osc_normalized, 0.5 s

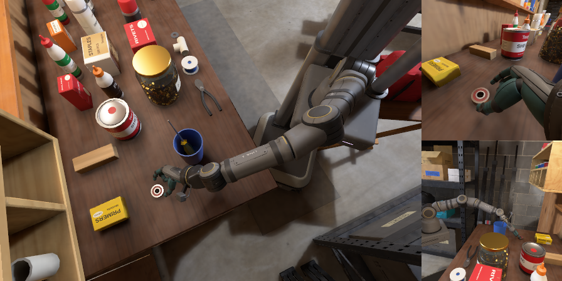R 578 -456 29, 59 -36 -72, -52 -86 0, 35, tips 13 6 105, 13 72 106, 5 37 62. Camera 620 -237 743, -32 -16 -93, -36 93 -4

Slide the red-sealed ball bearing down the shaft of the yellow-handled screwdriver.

[0.057, -0.032, -0.064, 0.000, 0.000, 0.000, 0.10, 0.002, -0.024, -0.001, 0.001, 0.012, -0.001, 0.000, 0.000, 0.003]
